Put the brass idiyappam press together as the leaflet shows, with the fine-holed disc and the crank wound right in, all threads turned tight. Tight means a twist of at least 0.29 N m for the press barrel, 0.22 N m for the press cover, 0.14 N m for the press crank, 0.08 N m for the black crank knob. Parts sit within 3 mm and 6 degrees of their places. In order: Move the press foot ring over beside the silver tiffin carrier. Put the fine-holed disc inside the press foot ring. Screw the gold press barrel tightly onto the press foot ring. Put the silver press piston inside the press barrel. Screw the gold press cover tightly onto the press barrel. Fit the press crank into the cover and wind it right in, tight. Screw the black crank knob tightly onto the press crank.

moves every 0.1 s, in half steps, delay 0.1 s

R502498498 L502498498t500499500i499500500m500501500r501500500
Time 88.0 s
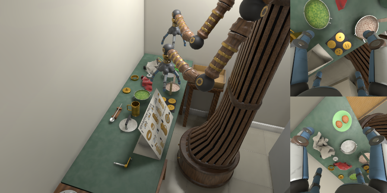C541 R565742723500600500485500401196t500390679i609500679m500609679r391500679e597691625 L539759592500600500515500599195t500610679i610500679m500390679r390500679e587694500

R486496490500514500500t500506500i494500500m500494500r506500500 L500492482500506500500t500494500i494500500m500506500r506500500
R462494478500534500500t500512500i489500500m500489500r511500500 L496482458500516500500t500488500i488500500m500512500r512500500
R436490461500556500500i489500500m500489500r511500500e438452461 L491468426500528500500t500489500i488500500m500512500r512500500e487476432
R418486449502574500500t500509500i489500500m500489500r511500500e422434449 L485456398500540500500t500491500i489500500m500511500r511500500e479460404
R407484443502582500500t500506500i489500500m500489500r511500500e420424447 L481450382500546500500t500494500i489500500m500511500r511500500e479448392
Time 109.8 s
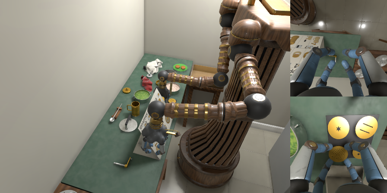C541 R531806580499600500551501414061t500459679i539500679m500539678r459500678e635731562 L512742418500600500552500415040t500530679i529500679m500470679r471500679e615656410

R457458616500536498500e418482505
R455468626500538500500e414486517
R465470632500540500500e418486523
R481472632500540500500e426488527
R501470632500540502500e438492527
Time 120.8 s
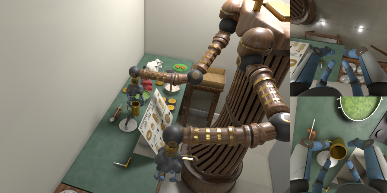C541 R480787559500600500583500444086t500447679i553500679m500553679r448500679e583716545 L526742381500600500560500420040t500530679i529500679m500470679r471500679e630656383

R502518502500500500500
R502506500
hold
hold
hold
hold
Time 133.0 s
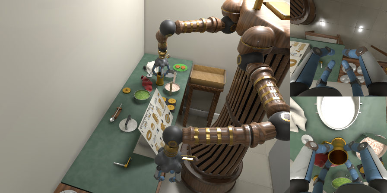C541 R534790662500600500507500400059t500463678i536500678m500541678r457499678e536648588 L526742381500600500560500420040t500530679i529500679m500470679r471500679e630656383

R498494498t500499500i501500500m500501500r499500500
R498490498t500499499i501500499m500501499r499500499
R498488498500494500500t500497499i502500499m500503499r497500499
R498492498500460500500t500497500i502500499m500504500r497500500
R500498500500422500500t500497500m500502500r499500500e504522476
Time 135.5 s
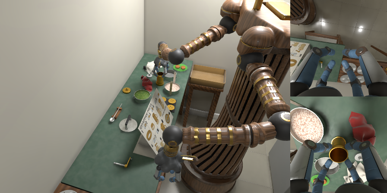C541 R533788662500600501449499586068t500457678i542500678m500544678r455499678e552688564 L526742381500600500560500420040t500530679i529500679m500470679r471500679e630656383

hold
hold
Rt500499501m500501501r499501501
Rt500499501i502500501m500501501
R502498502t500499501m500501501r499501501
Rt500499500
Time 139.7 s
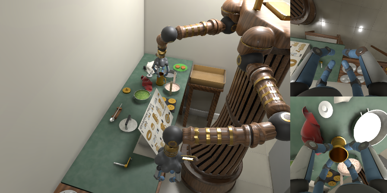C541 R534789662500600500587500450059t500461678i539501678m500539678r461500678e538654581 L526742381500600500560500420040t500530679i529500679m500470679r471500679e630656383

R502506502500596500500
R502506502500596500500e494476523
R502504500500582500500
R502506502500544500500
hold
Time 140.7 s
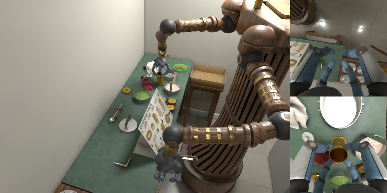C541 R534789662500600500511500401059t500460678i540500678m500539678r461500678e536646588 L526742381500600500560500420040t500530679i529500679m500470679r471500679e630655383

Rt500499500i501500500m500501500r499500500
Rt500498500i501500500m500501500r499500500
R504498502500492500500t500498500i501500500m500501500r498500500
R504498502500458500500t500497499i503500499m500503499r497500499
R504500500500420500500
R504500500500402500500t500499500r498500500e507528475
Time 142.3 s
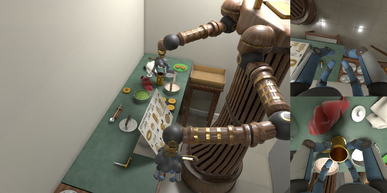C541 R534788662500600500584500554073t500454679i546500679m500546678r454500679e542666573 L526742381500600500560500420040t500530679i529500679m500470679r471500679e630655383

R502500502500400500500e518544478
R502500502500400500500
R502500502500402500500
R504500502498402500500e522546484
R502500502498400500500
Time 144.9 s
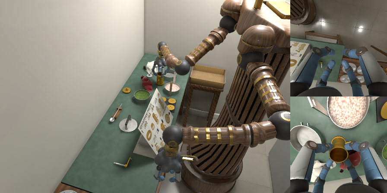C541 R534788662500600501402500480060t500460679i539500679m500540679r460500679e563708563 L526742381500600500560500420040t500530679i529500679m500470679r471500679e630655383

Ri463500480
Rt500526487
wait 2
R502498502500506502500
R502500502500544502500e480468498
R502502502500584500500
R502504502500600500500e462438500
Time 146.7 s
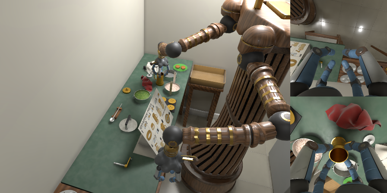C541 R533789662500600500521500598058t500462678i539500678m501539678r461501678e545675569 L526742381500600500560500420040t500530679i529500679m500470679r471500679e630655383

R504530502500600500500
R504534500500598500500
R504532500500598500500
R502532502498600498500m496465482r536498482e485472529
R504530502498600498500e485470533
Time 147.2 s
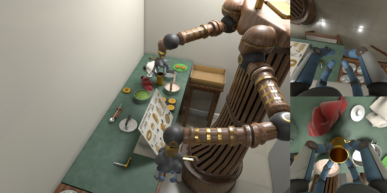C541 R533790662499600501594501533058t500461678i540496677m505538677r462503676e540664576 L527742381500600500560500420040t500530679i529500679m500470679r471500679e630655383

R504530500498600500500e489480525
R506530501498576500500e494494517
R506530499498536498500e497504510
hold
hold
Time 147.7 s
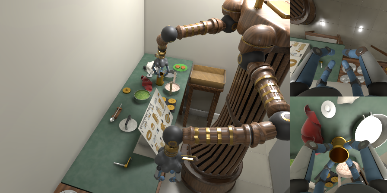C541 R533790663500600501593501464058t500461678i540495677m507538676r463505676e537655582 L526742381500600500560500420040t500530679i529500679m500470679r471500679e630655383

R506526499498502500500t500525488i463504482m496467484r533496484
R506514499t500513495i481502493m497483494r517498494
R506502499t500499500i499500500m500499500r501500500
R506500499i500501500m499501500r499500500
R506498499t500499500i500501500m499501500r498500500
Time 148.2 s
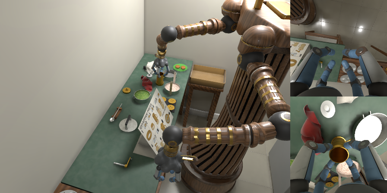C541 R533790662500600501593500464060t500460678i542494678m508539677r463505676e538655581 L526742381500600500560500420040t500530679i529500679m500470679r471500679e630655383

R506480499t500499500i501501500m499502500r498500500
R504460500t500498500i502501500m499503500r497500500
R504446500t500495500i504503500m497506501r494498501
R504444500i504504500m495505501r494497501e503454492
R502456502m495504502r495496502
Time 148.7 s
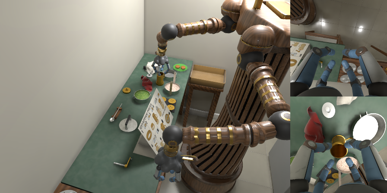C541 R534782662500600500593500463068t500456679i545496678m507543677r459504677e538649579 L526742381500600500560500420040t500530679i529500679m500470679r471500679e630655383

R500472504i501502500m496503501r496497501
R504490504
R502494502i500501500m498501500
hold
hold
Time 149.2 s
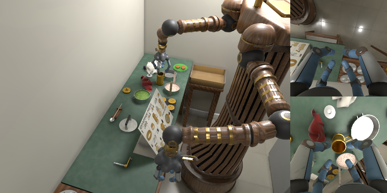C541 R534775662500600500593500463076t500452679i547499678m501547679r453500678e538643579 L526742381500600500560500420040t500530679i529500679m500470679r471500679e630654383

hold
Re503512488
Re507538473
Re514556463
Re516558465
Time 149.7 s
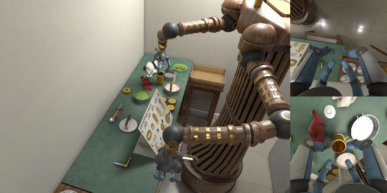C541 R534775662500600500593500463076t500452679i547500678m500547679r453500678e539647576 L526742381500600500560500420040t500530679i529500679m500470679r471500679e630654383

Re517558468
Re517560470
Re519562472
Re521560474
Re523558476
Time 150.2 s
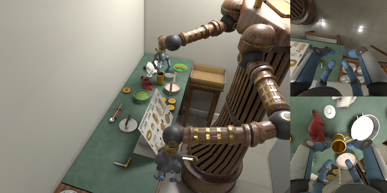C541 R534775662500600500593500463076t500452679i547500678m500547679r453500678e544663568 L526742381500600500560500420040t500530679i529500679m500470679r471500679e630655383

Re518546484
hold
hold
hold
R486506523500488500500t500503500i498500500m500497500r502500500
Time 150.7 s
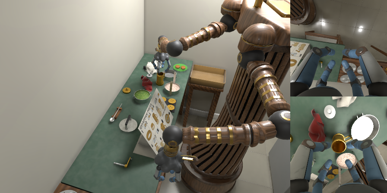C541 R534775662500600500593500463076t500452679i547500678m500547679r453500678e547672565 L526742381500600500560500420040t500530679i529500679m500470679r471500679e630654383

R467514545500476500500t500509500i492500500m500492500r508500500
R447522569500464500500t500512500i489500500m500489500r511500500
R431526585500454502500t500512500i489500500m500488500r511500500
R426528593500450502500t500512500i489500500m500488500r511500500
R428530591500450502500t500505500i490500500m500490500r511500500
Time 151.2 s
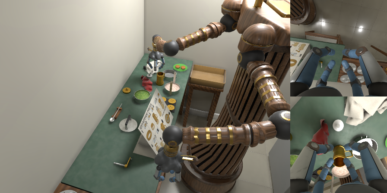C541 R520780678501600500600499493052t500465679i537500679m500536679r463500678e543679579 L526742381500600500560500420040t500530679i529500679m500470679r471500679e630654383

R444540573500458502500t500505500i496500500m500495500r504500500
R463550548502470502500i495500500m500496500r504500500e498532562
R481544524502482504500t500504498i496500498m500496498r503500498
R495532508502492504500t500510496i487500495m500487494r513500495
R502518502t500501500i499500500m500499500r501500500
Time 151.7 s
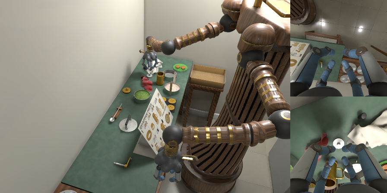C541 R509791692501600500597499523035t500473678i528500678m500527678r472500678e541688599 L526742381500600500560500420040t500530679i529500679m500470679r471500679e630654383

R502508500t500504499i494500498m500493498r506500498
Rt500495502i505500503m500506503r495500503
hold
R502500502
R502500502500498500500t500498501
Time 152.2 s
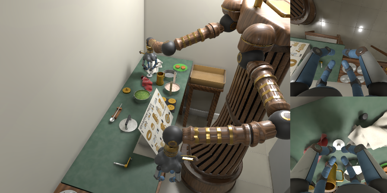C541 R509793692500600500597500523033t500473678i526500678m500526678r474500678e541689599 L526742381500600500560500420040t500530679i529500679m500470679r471500679e630654383

hold
hold
R502522502e499518506
R502546504e505532513
R503556506
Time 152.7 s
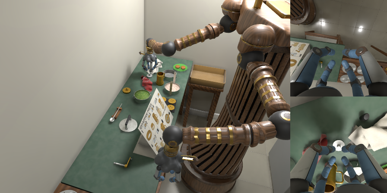C541 R508797692500600500597500524036t500472679i527500679m500527678r473500679e541691599 L527743381500600500560500420040t500530679i529500679m500470679r471500679e630655383

R502550504
R506542503
R502528500
R502514500
R502506502
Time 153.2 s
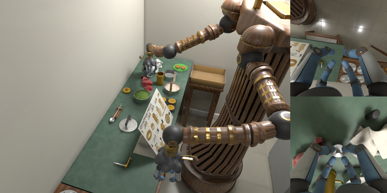C541 R509808692500600500597500524036t500472679i527500679m500527678r473500679e544698602 L526742381500600500560500420040t500530679i529500679m500470679r471500679e630655383

hold
R502500502
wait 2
Rt500505500i495500500m500496500r504500500
hold
Rt500505500r505500500
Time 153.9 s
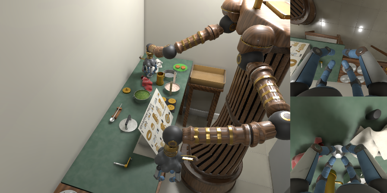C541 R508808692500600501597500524032t500474679i525500679m500526679r474500679e544698603 L526742381500600500560500420040t500530679i529500679m500470679r471500679e630655383

Rt500505500i495500500m500496500r505500500
Rt500505500i495500500m500496500r505500500
Rt500505500i495500500m500496500r505500500
Rt500505500i495500500m500495500r505500500
Rt500505500i495500500m500496500r505500500
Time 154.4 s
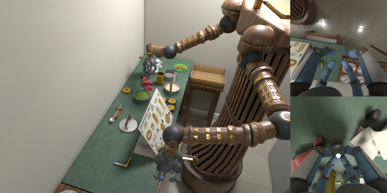C541 R508808692500600501597500524019t500482679i518500679m500520679r481500679e544698603 L526742381500600500560500420040t500530679i529500679m500470679r471500679e630655383

Rt500506500i495500500m500495500r500499500
Rt500502499i498500499m500499500r502500499
Rt500505496i493500495m500493496r508500495
Rt500508494i488500492m500488492r514500492
Rt500507496i489500494m500489494r512500494
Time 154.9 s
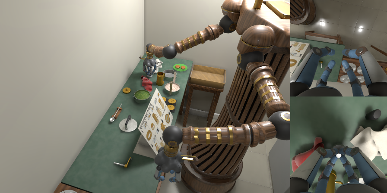C541 R508808692500600501597500524014t500485679i516500679m500518679r483500679e544698603 L526742381500600500560500420040t500530679i529500679m500470679r471500679e630655383

hold
Ri490500495
hold
Rt500507496
R502482500
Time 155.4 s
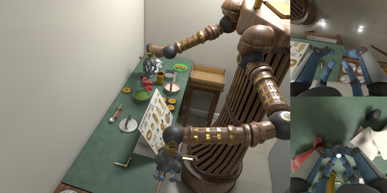C541 R508808692500600501597500524013t500485679i515500679m500517678r483500679e544698603 L526742381500600500560500420040t500530679i529500679m500470679r471500679e630655383

R502454502i489500494m500489494
R504420498r512500494e482456482
R511390493t500508495i488500493m500488493r513501493e479440468
R525384472t500509495i486500492m500486492r514501492e487442446
R550404445r515501492e502456420
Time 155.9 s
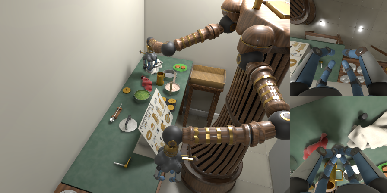C541 R510789691499600501597501524013t500485678i515500678m500517678r483500679e541690597 L526742381500600500560500420040t500530679i529500679m500470679r471500679e630655383

R570430421e516468401
R582450408e527476394
R580468410e532480401
R573484419
R552502445
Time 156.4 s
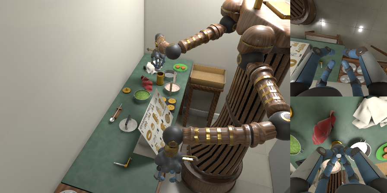C541 R528774668499600501597501524013t500485678i515500678m500517678r484500679e546681571 L527742381500600500560500420040t500530679i529500679m500470679r471500679e630655383

R525520476
R508526497
R502518502
hold
hold
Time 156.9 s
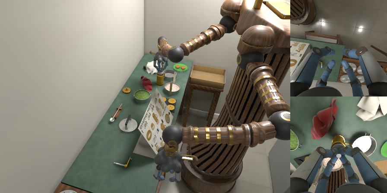C541 R533778663500600501597500524013t500485678i515500678m500517678r484500679e550682564 L526742381500600500560500420040t500530679i529500679m500470679r471500679e630655383

R504498500
hold
hold
R502500502
R502500500
R504502500
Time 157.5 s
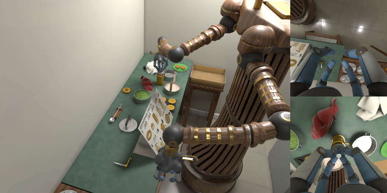C541 R533778663500600501597500524013t500485678i515500678m500517678r484500679e550682564 L526742381500600500560500420040t500530679i529500679m500470679r471500679e630655383

R504504500m499485492
R502506500
R502508502
R502510502
R502510502
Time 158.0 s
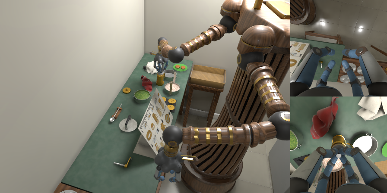C541 R533779663500600500597500524012t500485678i515500678m500517678r484500679e550683564 L526742381500600500560500420040t500530679i529500679m500470679r471500679e630655383

R502510502
R502510502
R502510502
R504510502
R504510502
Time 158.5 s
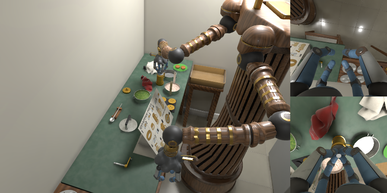C541 R533782663500600500597500524012t500485678i515500678m500517678r484500679e551685564 L526742381500600500560500420040t500530679i529500679m500470679r471500679e630655383

R504510502
R502510500
R502506500
hold
hold
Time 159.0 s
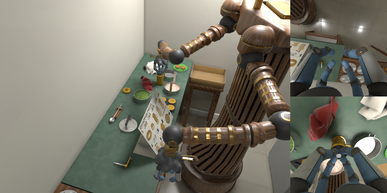C541 R533785663500600501597500524012t500485678i515500678m500517678r484500679e551687565 L526742381500600500560500420040t500530679i529500679m500470679r471500679e630655383

R502500502t500508496i487500493m499487492r513501493
Rt500504498i494500497m499494497r506500497
R502498502t500499500i501500500m500501500r499500500
hold
Rt500498500i502500500m500502500r499500500
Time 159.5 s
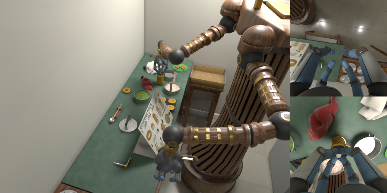C541 R533785663500600501597500524014t500485679i516500679m500518679r483500679e551687565 L526742381500600500560500420040t500530679i529500679m500470679r471500679e630655383

Rt500498499i502500499m500502499r498500499
Rt500495500i504500500m500504500r496500500
Rt500493500i507500500m500506500r494500500
Rm500504501
Rt500496500
